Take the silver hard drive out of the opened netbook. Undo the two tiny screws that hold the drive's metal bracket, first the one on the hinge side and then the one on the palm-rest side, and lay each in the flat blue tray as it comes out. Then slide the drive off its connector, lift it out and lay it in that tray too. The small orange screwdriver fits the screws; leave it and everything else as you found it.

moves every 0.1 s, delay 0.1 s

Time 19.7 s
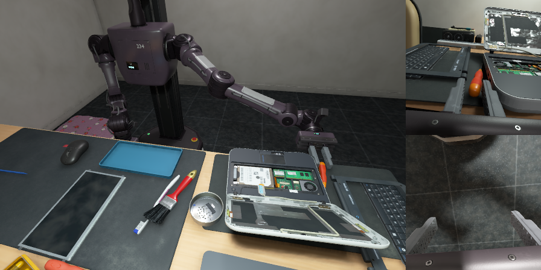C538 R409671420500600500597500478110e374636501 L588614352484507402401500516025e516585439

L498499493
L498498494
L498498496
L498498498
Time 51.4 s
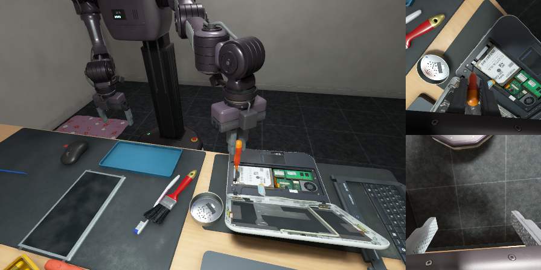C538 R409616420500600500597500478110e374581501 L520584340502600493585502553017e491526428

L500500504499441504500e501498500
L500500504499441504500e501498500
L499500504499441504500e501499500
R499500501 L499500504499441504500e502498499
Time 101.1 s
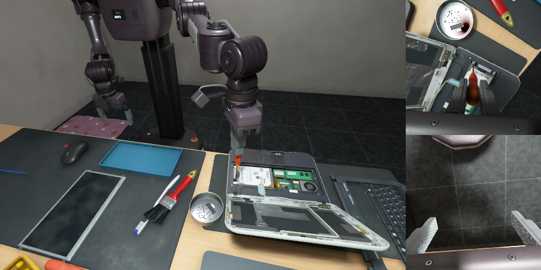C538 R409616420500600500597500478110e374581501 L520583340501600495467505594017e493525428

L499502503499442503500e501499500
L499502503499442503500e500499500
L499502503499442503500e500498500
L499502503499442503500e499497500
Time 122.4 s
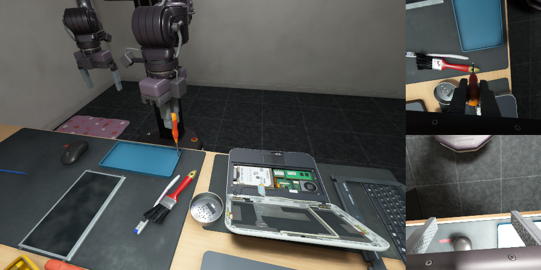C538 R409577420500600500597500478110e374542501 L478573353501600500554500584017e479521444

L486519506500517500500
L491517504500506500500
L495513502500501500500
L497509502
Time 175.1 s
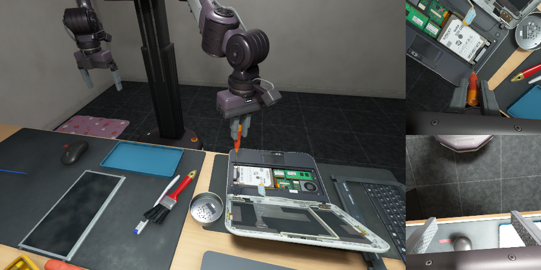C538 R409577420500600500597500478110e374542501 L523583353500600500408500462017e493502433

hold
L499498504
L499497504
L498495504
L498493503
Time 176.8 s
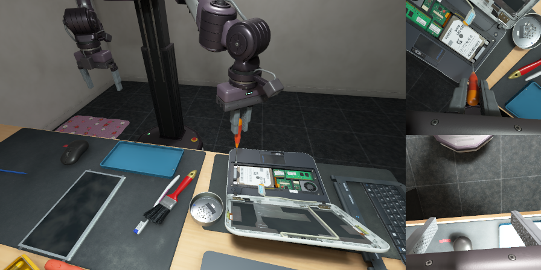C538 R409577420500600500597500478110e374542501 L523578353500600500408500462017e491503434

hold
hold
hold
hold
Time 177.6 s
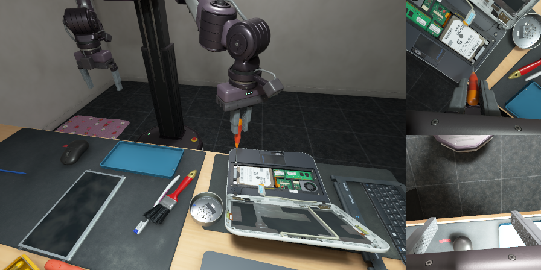C538 R409577420500600500597500478110e374542502 L523578353500600500408500462017e491503434

hold
hold
hold
hold
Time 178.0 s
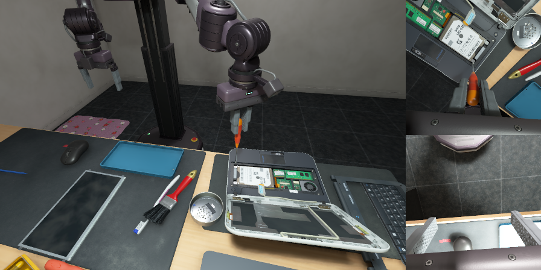C538 R409577420500600500597500478110e374542502 L523578353500600500408500462017e491503434

hold
hold
hold
hold
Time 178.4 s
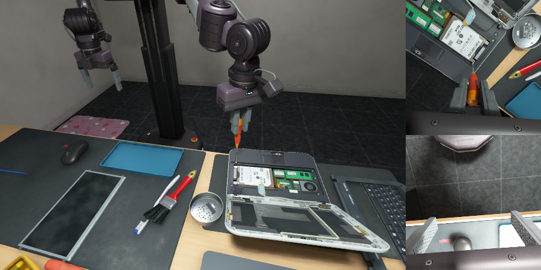C538 R409577420500600500597500478110e374542502 L523578353500600500408500462017e491503434

hold
hold
hold
hold
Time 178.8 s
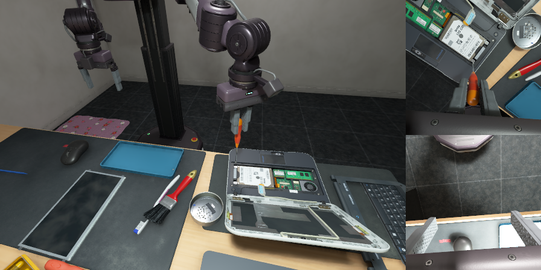C538 R409577420500600500597500478110e374542502 L523578353500600500408500462017e491503434

hold
hold
hold
hold
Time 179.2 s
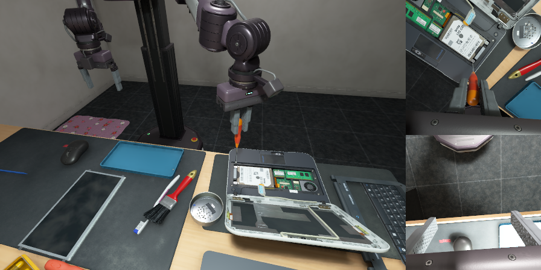C538 R409577420500600500597500478110e374542502 L523578353500600500408500462017e491503434

hold
hold
hold
hold
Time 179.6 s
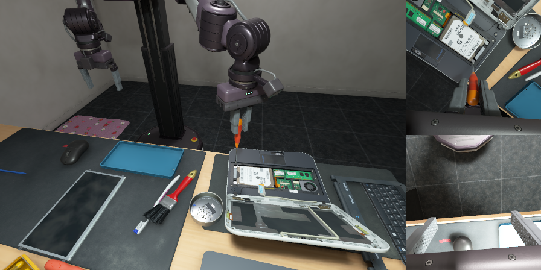C538 R409577420500600500597500478110e374542502 L523578353500600500408500462017e491503434

hold
hold
hold
hold
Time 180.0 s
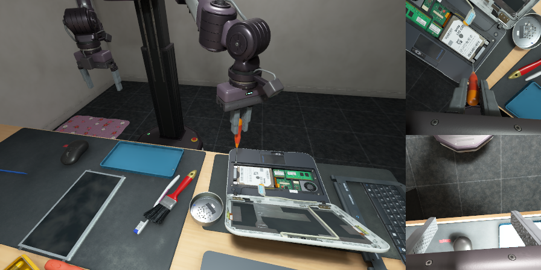C538 R409577420500600500597500478110e374542502 L523578353500600500408500462017e491503434

hold
L494497504500505500500
L487495505500513500500
L476493507500526499500
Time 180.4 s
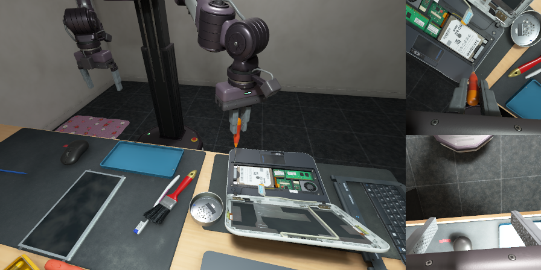C538 R409577420500600500597500478110e374542502 L521578353499600500406499467017e491504434

L466493508500538499500e487532517
L457495510500546500500
L454496510500551500500
L453497509500554500500
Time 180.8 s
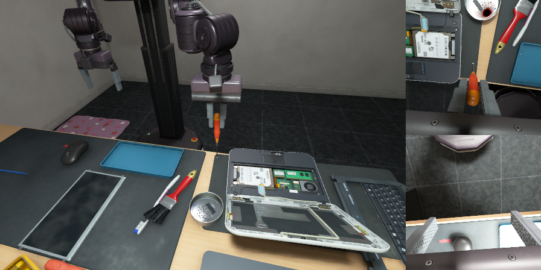C538 R409577420500600500597500478110e374542501 L506576357500600499404500526017e486518442

L453499509501554500500
L454500509501552500500
L455501508500549500500
L463504507500539501500
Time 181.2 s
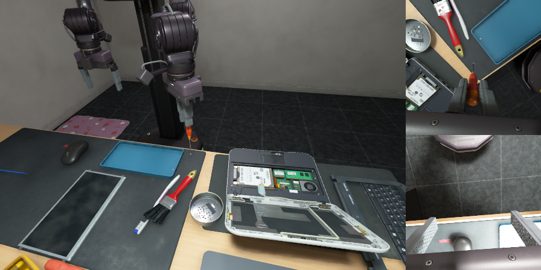C538 R409577420500600500597500478110e374542501 L486576361501600500453501588017e480527450

L472508506500528501500
L482512504500515500500
L490515503500505500500
L495513502
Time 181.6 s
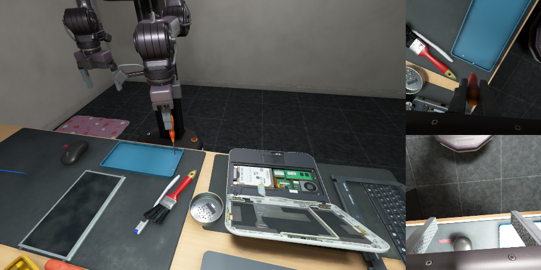C538 R409577420500600500597500478110e374542501 L475581363500600500487500599017e476530454

L497510502
L499505501
L499503502
hold
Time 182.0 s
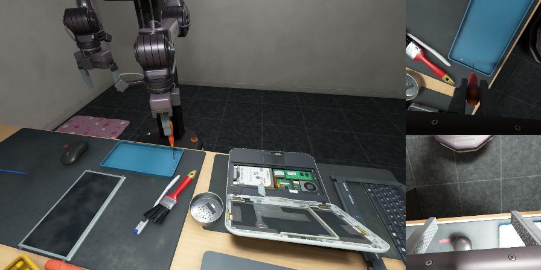C538 R409577420500600500597500478110e374542501 L474585363500600500487500599017e475531454

hold
L500498501
hold
hold
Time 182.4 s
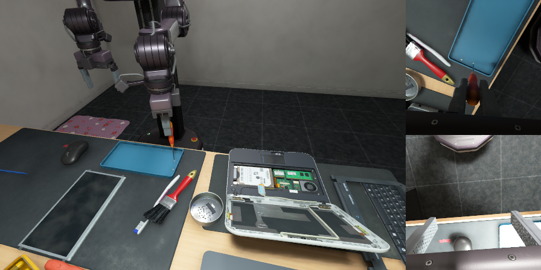C538 R409577420500600500597500478110e374542501 L474585363500600500487500599017e475531454

hold
L500499500
hold
L500499500
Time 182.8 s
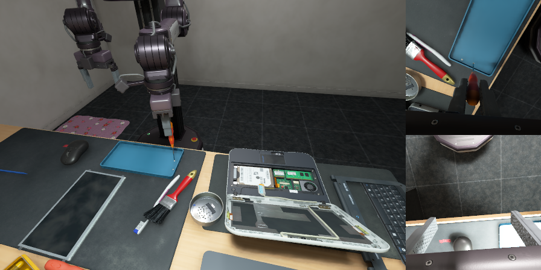C538 R409577420500600500597500478110e374542501 L474585363500600500487500599017e475530454

hold
hold
hold
L499499502500501500500
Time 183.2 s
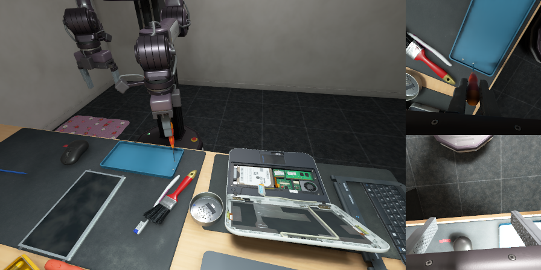C538 R409577420500600500597500478110e374542501 L474585362500600500487500599017e475530454

hold
hold
hold
hold
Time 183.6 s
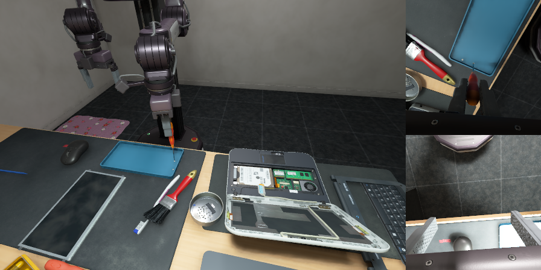C538 R409577420500600500597500478110e374542501 L474585363500600500488500599017e475530454

hold
L501499502
L502499502
L504499501
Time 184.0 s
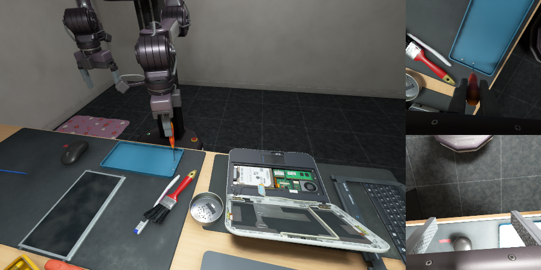C538 R409577420500600500597500478110e374542501 L475586363500600500488500599017e475530454

L505498501
L506498501
L506499500
L506499500
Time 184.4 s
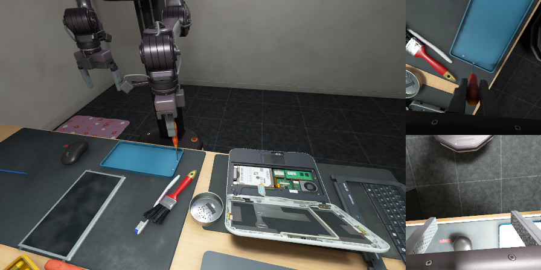C538 R409577420500600500597500478110e374542501 L477586362500600500488500599017e476530454

L506498500
L506494500
L506491500
L504490501
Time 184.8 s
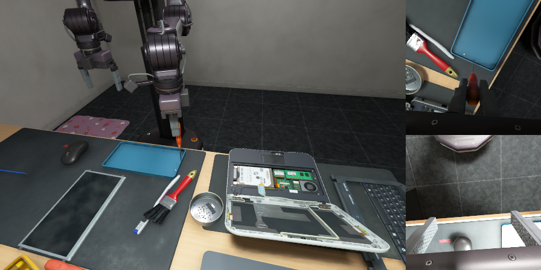C538 R409577420500600500597500478110e374542501 L480584362500600500488500599017e477529453

L503491501
hold
hold
hold
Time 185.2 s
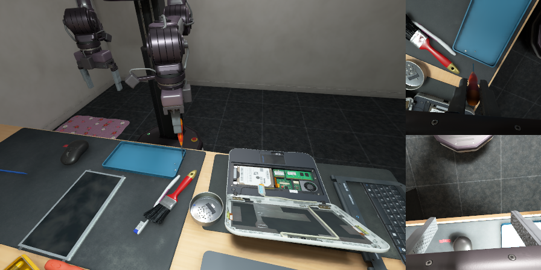C538 R409577420500600500597500478110e374542501 L481582361500600500488500599017e478529452

hold
hold
L507495499499498501500
L516492496498496502500
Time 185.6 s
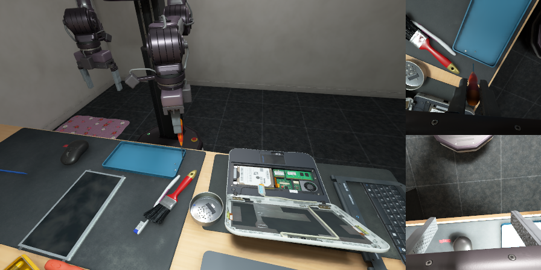C538 R409577420500600500597500478110e374542501 L482582361500600500487500599017e478529452

L524490494497494502500
L528488493496493503500
L531486492495492504500
L535485492495491504500
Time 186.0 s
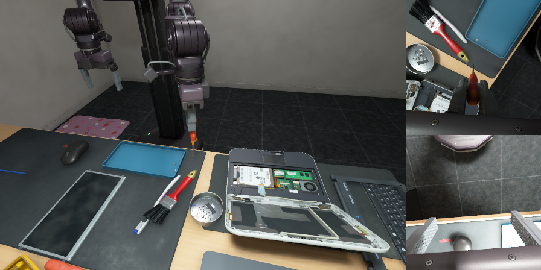C538 R409577420500600500597500478110e374542501 L493578357495600495478504597017e480527450

L539483492494491504500
L541481493494490505500
L544480494493489507500
L545479495492488507500
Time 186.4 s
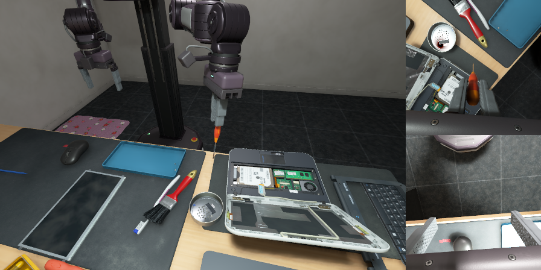C538 R409577420500600500597500478110e374542501 L510571353488598485463509593017e485523447

L546478496491488508500
L546476497490488508500
L545476499489487509500
L544477500488487510500
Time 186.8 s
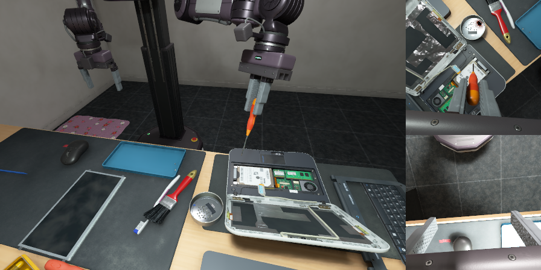C538 R409577420500600500597500478110e374542501 L531561350480593469445515582017e491517442

L543477501487487510500
L541476502486488510500
L538475502486488511500e519483497
L536475502486488511500
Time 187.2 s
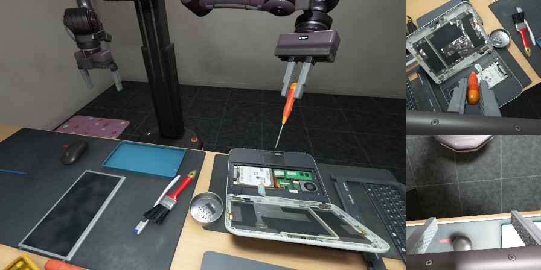C538 R409577420500600500597500478110e374542501 L550552349472580447428519567017e497510439

L533475503485488511500
L530476503484489511500
L528476502484490511500
L526475502485490511500
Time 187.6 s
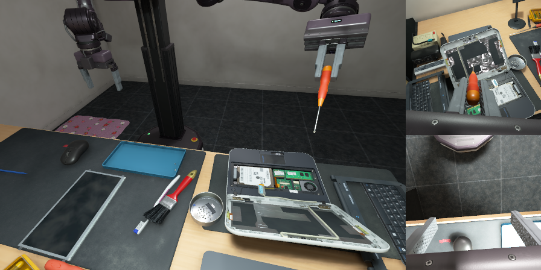C538 R409577420500600500597500478110e374542502 L565542349470561426414517549017e504503438

L524475503485490510500
L522476503485491509500
L519476502486492508500
L518477502487492508500
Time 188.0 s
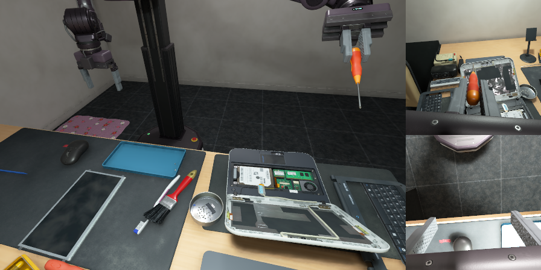C538 R409577420500600500597500478110e374542502 L576532348473538411406511533017e510496437

L515478502487493508500
L514479503488494507500
L512481503490495506500
L510483503491495505500
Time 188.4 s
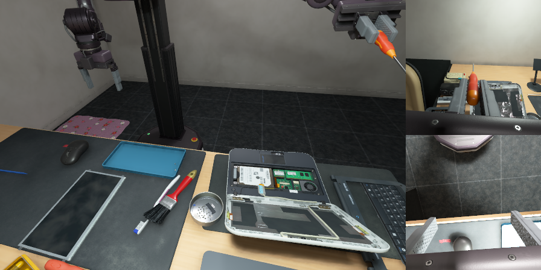C538 R409577420500600500597500478110e374542502 L584523348479518404402504522017e514491438

L508486503492496504500
L506488503494497503500
L503492503497498502500
hold
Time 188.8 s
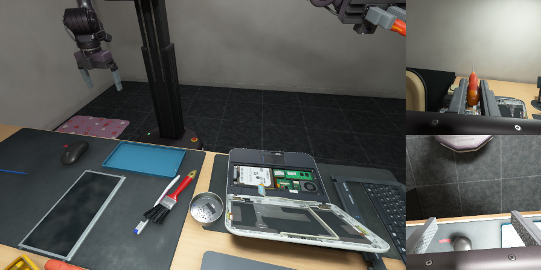C538 R409577420500600500597500478110e374542502 L587518349484507402401500516017e516488438

L498498502499500500500
hold
hold
hold
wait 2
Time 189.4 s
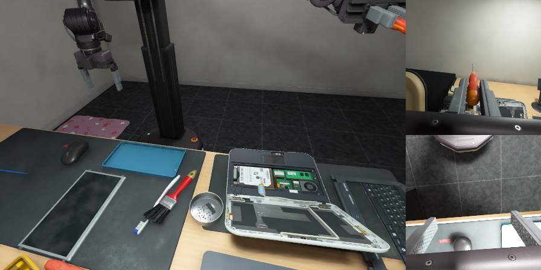C538 R409577420500600500597500478110e374542502 L588518349484507401401500516017e516488438

L497498502
hold
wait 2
R499500501 L498499502
R499502501 L499501502
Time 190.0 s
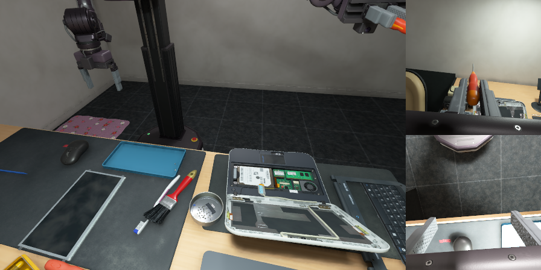C538 R409577420500600500597500478110e374542502 L587517349484507402401500516017e516488438

R499506501e502506498 L499505502e503510503
R500510502e502511498 L498509502e502515502
R500512502e501514497 L498512502e502516502
R499515501e501516497 L498514502e503517502
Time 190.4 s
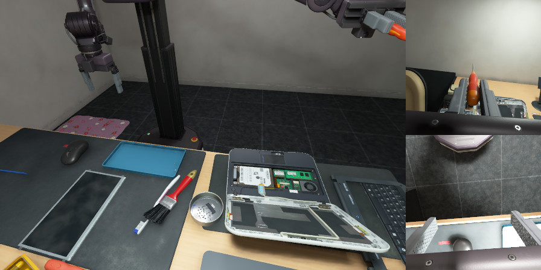C538 R409580420500600500597500478110e374545502 L587521349484507402401500516017e516491438

R499519501e501519498 L499517502e503521502
R499522501e502520498 L498520502e504523503
R499524501e502520499 L498523502e505524504
R499524501e501520499 L499523502e505524505
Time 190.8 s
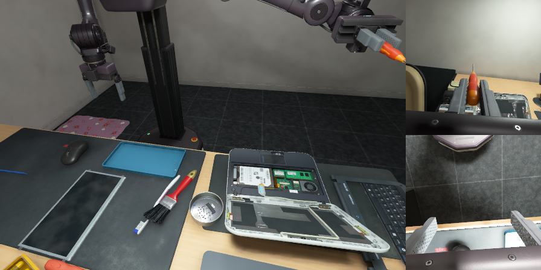C538 R409588420500600500597500478110e374553502 L587529349484507402401500516017e516500438

R500522501e501520498 L499521502e504523504
R500520501e501520498 L498519502e503522503
R499519501e501519498 L498518502e503522502
R499519501e501519498 L498518502e503522503
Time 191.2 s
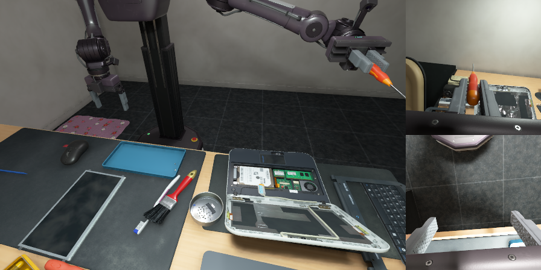C538 R409599420500600500597500478110e374562502 L587539349484507402401500516017e516509439

R499518501e501519498 L498517502e503521502
R499519501e501519498 L498518501e503521502
R499518501e501519498 L499518501e503521503
R499520501e501519498 L499519502e504522503
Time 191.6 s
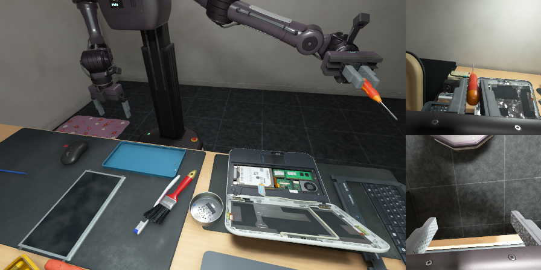C538 R409608420500600500597500478110e374571502 L587548349484507402401500516017e516518439

R500519501e501519498 L499518502e503521502
R500519502e501520498 L499517502e502521502
R499520501e501520498 L499518502e503522502
R499520501e501520498 L498519502e502522502
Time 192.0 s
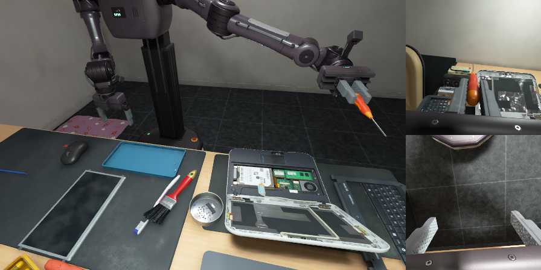C538 R409616420500600500597500478110e374580502 L587557349484507401401500516017e516527439

R499521501e501520498 L498520502e503523503
R500520501e501520498 L498519501e503522503
R499519501e501520498 L499518502e503521502
R499520501e501520498 L499518502e503522502
